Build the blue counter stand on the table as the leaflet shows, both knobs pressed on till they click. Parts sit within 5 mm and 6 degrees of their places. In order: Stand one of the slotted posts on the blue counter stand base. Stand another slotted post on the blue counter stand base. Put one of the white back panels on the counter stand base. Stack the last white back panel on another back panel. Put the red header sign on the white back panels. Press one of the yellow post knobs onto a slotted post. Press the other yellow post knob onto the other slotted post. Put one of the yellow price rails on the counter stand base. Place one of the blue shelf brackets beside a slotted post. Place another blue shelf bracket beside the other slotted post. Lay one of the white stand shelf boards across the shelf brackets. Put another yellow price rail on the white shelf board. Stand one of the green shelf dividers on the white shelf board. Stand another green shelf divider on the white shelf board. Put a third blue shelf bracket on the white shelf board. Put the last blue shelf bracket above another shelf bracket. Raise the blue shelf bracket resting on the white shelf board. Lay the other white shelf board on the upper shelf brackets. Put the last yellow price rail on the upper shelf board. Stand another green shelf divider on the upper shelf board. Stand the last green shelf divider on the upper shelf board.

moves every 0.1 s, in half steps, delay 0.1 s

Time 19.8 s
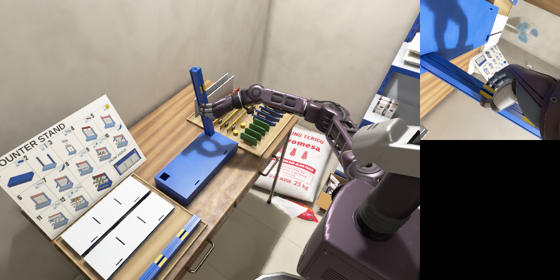C546 R500670458424533556444510418023t512520604i518555605m503556605r490555603l477555592e604650421

R518506499499500508500e517508497
R508506497500500500500
hold
R501498498501500498500
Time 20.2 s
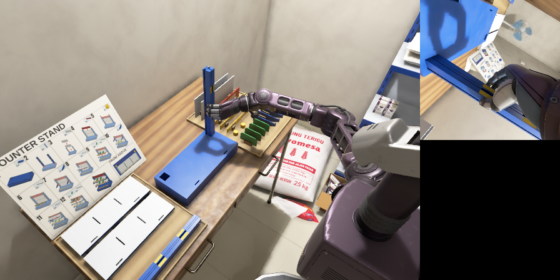C546 R504671459422527556444506418023t513520604i518555605m503555605r489554603l477555592e608653420

hold
hold
hold
R500506496
R500516496501500498500
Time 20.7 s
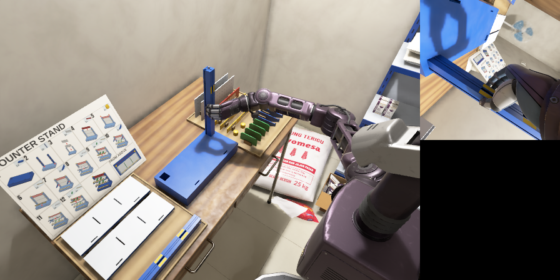C546 R505672459422528556444506418023t513520604i518555605m503555605r489554602l477554592e608653420

R500526496
R502530496
R501528498
R499522497
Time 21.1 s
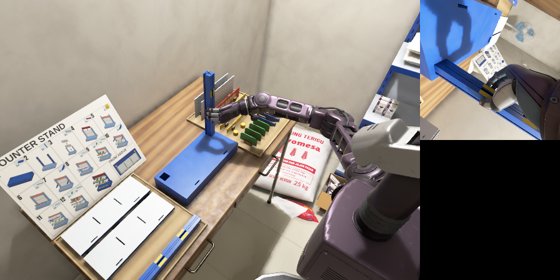C546 R505676459422529556444507418023t513520604i518555605m503555605r489554602l477554592e607655419

R499510497e498514495
Re497510497
hold
hold
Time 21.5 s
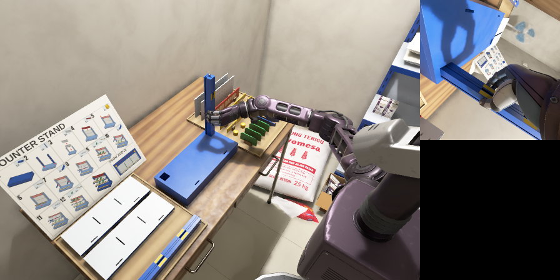C546 R505679458422528556444507418023t513520604i518555605m503555604r489554602l477554592e607657418

hold
R500504496t500511498i500495499m500498500r500498499
R502502496t501500500i500499500m500499500r500499500
R502502496t500498500i500502500m500502500r500502500l500502500
Rt500496500i500504500m500505500r500505500l500505500
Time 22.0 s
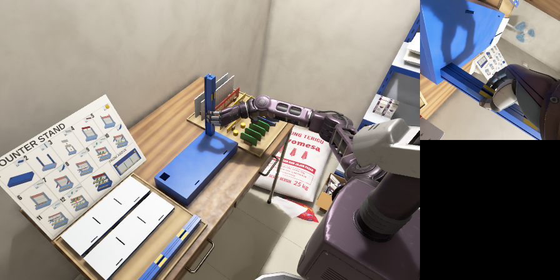C546 R505679458422528556444507418025t513518605i518556605m503555605r489554602l477554592e607658418

Rt500494500i500509500m500509500r500511500l500512500
Rr500510500
Rt500498500
hold
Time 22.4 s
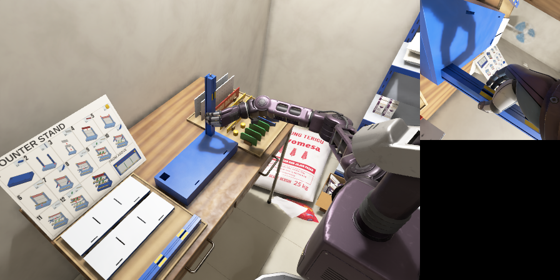C546 R505680458422529556444507418039t512512605i518564605m503564605r489564602l477565592e607658418

R502498496
R505496494t500501500l499501500
R514492489
R523488482
